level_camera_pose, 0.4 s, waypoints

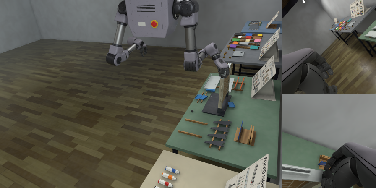R 546 755 1519, 0 100 0, 59 0 -81, 19, tips 15 29 124, 22 62 125, 5 65 126, -12 43 55, -28 40 51. L -43 660 1913, 4 96 27, -58 24 -78, 25, tips 15 -27 124, 22 -67 125, 5 -66 125, -11 -40 66, -27 -38 59. Base. Camera 1095, -5 49 87, 99 10 0
R637689630500600500559500419019t500500500i500500500m500500500r500500500l500500500 L489665728504596527442524422025t500500500i500500500m500500500r500500500l500500500 B500500500

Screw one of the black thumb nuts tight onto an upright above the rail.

R637689630500600500558500418025t500496500i500505500m500504500r500499500l500499501 Li500499500
